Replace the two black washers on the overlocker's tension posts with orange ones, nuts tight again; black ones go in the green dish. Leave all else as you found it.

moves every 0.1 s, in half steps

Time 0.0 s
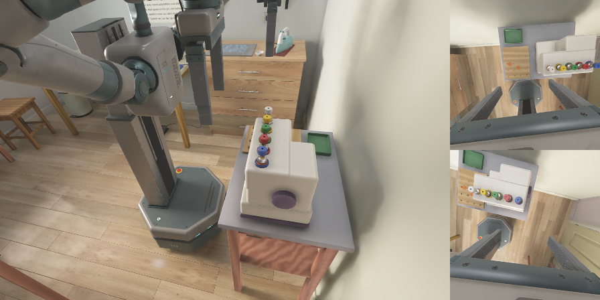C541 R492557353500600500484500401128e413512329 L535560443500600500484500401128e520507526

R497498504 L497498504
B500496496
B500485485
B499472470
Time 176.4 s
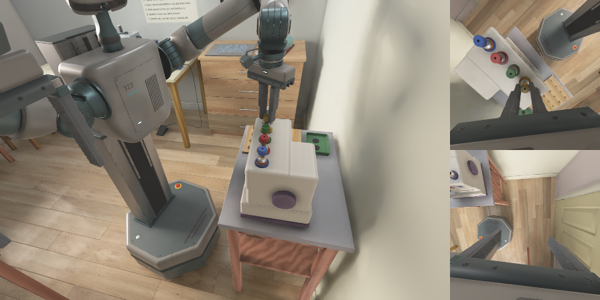C541 R439557297500600500456500410128e357512297 L529600399500600500432500573023e534523483

hold
hold
L499502504500546500500
L499502504500592500500
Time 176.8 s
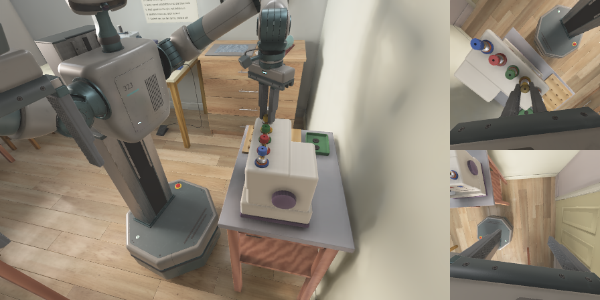C541 R439557297500600500456500410128e357512297 L529600398500600500443500582023e535524483

L499502504500624500500e516534500
L499502504500634500500
L500502502500636500500
L500502502500638500500
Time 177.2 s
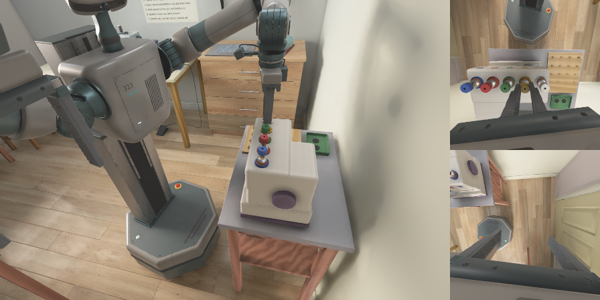C541 R439557297500600500456500410128e357512297 L529600398500600500519500598023e538530483

L500502502500638500500
L500502502500638500500
L499502504500638502500e512534498
L499502504500638502500
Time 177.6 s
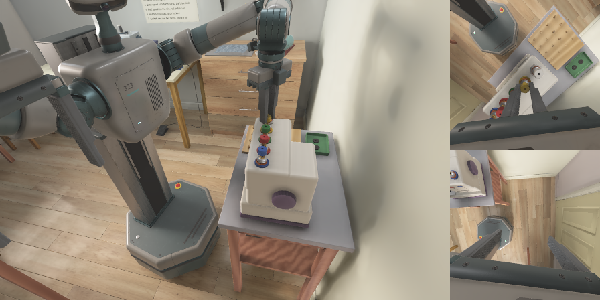C541 R439557297500600500456500410128e357512297 L529600399500600500585500553023e540536483

L499502504500638500500
L499502504500636500500
L500502502500636500500
L500502502500638500500
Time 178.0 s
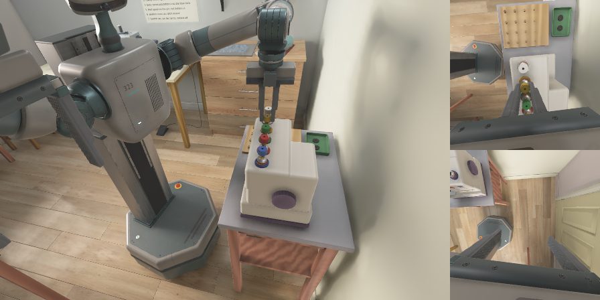C541 R439557297500600500456500410128e357512297 L529600399500600500596500474023e542542482

L500502502500638500500e507530491
L500502502500638500500
L499502504500638500500
L499502504500638500500
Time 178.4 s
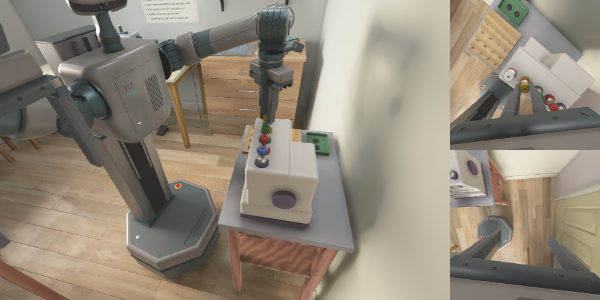C541 R439557297500600500456500410128e357512297 L529600398500600500546500411023e543547481

L499502504500638500500
L499502504500638500500e505526491
L499502504500638500500
L499502504500638500500
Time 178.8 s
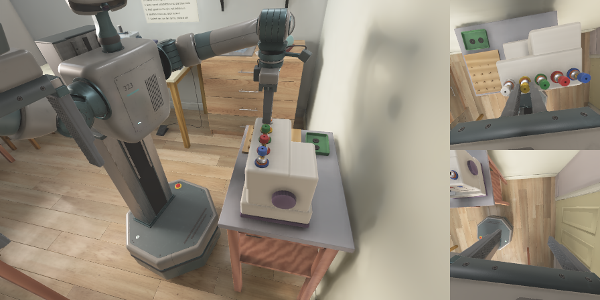C541 R439557297500600500456500410128e357512297 L529600398500600500465500406023e544551480

L499502504500638500500
L499502504500638500500
L499502504500636500500e503524492
L499502504500630500500
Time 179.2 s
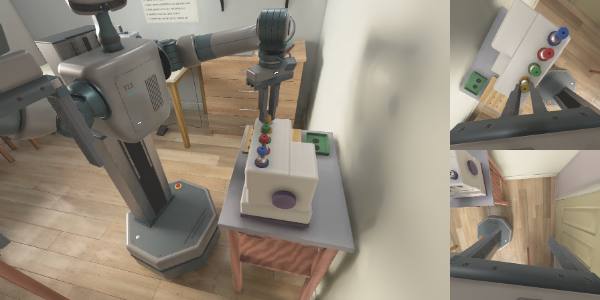C541 R439557297500600500456500410128e357512297 L529600398500600500408500462023e545556479

L499498504500592500500e500502498
L499494504500548500500
hold
hold
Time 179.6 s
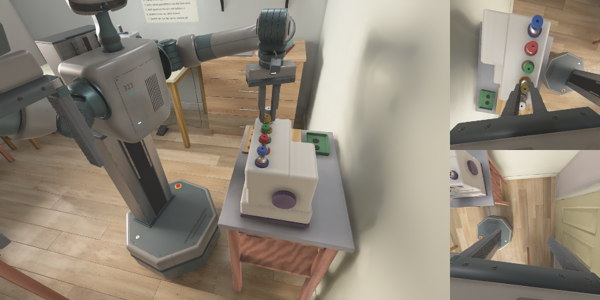C541 R439557296500600500456500410128e357512297 L529600398500600500400500491023e545556479

hold
L499498504
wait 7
L499498504500494500510e498492498
L499496504500458500509e495464509
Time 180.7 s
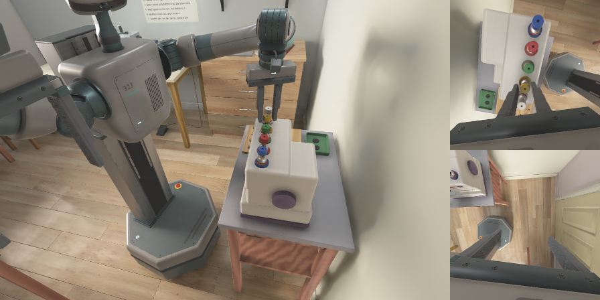C541 R439557297500600500456500410128e357512297 L529600399500600500401500488033e545556479

L499494504500416500500
L497494504500386500500e493460509
L498498502500374500500
L500498502500372500500
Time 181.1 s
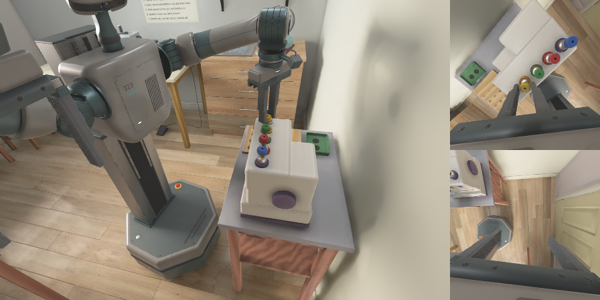C541 R439557297500600500456500410128e357512297 L529600399500600501429500429032e544549480

L500498502500372500500
L500498502500372500500e493472505
L499498504498370500500
L499500504498370500500
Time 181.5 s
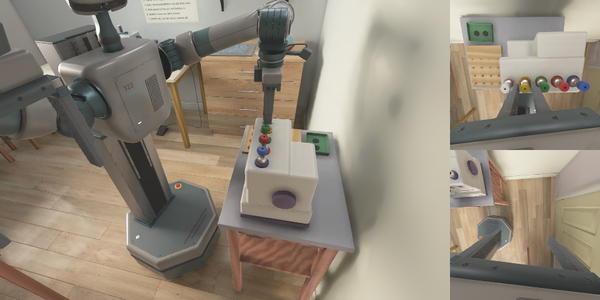C541 R439557297500600500456500410128e357512297 L529600399500600500500500400032e543544481

L499500504500372500500
L498500502500372500500e492474501
L498498502500372500500
L498498502500372500500
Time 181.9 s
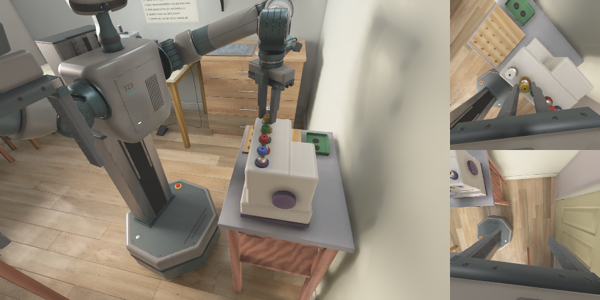C541 R439557297500600500456500410128e357512297 L529600399500600500570500429032e541539482

L499498504500372500500e490468502
L499500504498372500500
L500498502498374500500e494482501
L500500502500376500500
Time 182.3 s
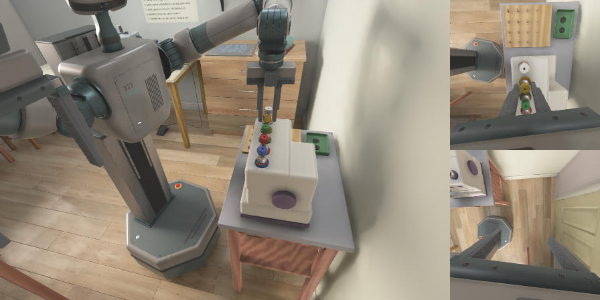C541 R439557297500600500456500410128e357512297 L529600399500600500600500498032e540534483

L500500502500374500500
L500498502500372500500
L497498504500372500500
L497498504500372500500e484464498
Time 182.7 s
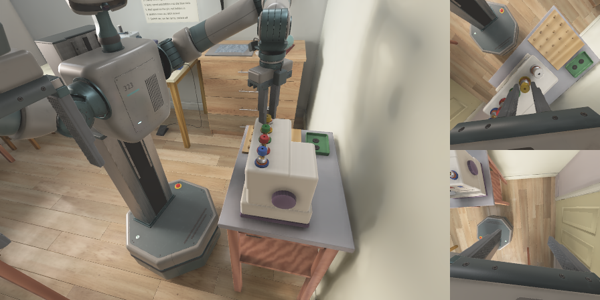C541 R439557297500600500456500410128e357512297 L529600398500600500573500568032e538530483

L499500504500372498500
L500498502500372498500
L500500502500372500500
L500498502500372500500
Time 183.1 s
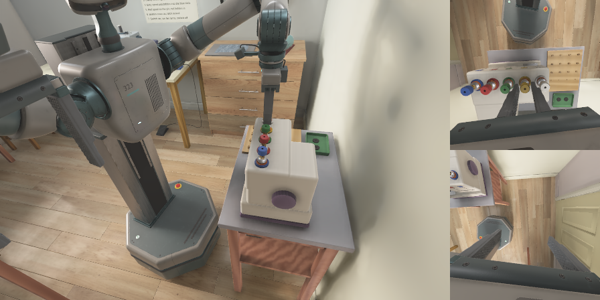C541 R439557297500600500456500410128e357512297 L529600398500600500504500600032e535524483

L499498504500370500500e479460495
L499498504500370500500
L497498504500380500487
L498500502500450500500
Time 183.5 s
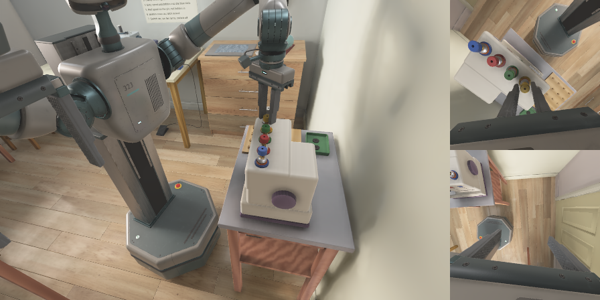C541 R439557297500600500456500410128e357512297 L529600399500600500436500577024e531517482

L500500502500534500500
L500500502500596500500
L500500502500622500500
L500500502498630500494e522540503
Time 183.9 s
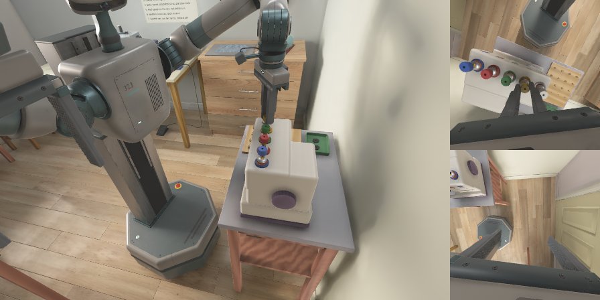C541 R439557297500600500456500410128e357512297 L529600399500600500482500598024e533521483

L499500504498630500500
L499500504500630500500
L499500504500630500500
L499500504500630500500
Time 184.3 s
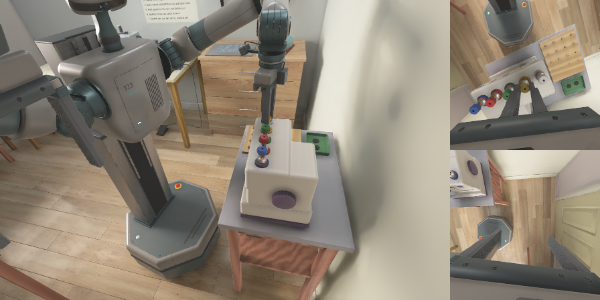C541 R439557296500600500456500410128e357512297 L529600398500600500557500582024e537527483

L499500504500630500500e516538498
L499500504500628500500
L499500504500628500500
L499500504500628502500
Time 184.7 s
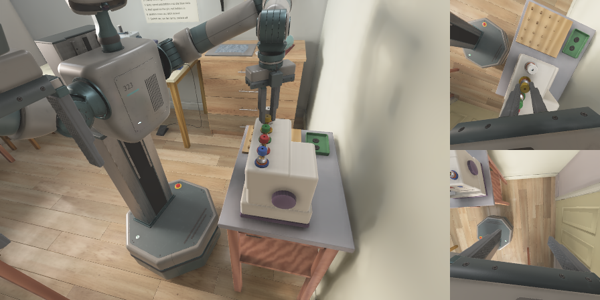C541 R439557297500600500456500410128e357512297 L529600398500600500598500518024e539533483

L499500504500628502500e511532496
L499500504500628500500
L499500504500628500500
L499500504500630500500
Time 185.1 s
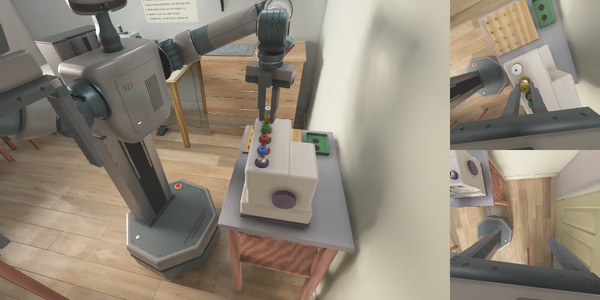C541 R439557297500600500456500410128e357512297 L529600398500600500582500443024e541539483

L499500504500630500500
L499500504500628500500e509530493
L499500504500628500500
L501500504500628500500
